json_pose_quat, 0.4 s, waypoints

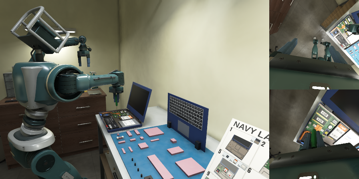R 564 -31 116, 0 0 -100, 28 -96 0, 17. L 471 250 406, 0 0 -100, 0 -100 0, 110. Base. Camera -335 -930 490, 77 60 -21, 62 -79 -1
{"right": {"position": [0.564, -0.031, 0.116], "rotation": [0.000, -0.990, -0.143, 0.002], "gripper": 0.017}, "left": {"position": [0.471, 0.250, 0.406], "rotation": [0.000, 1.000, 0.001, 0.001], "gripper": 0.110}, "base": [0.000, 0.000, 0.000]}

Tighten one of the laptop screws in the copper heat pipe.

{"right": {"position": [0.565, -0.030, 0.113], "rotation": [0.002, -0.935, 0.354, 0.001], "gripper": 0.000}, "left": {"position": [0.472, 0.250, 0.405]}}
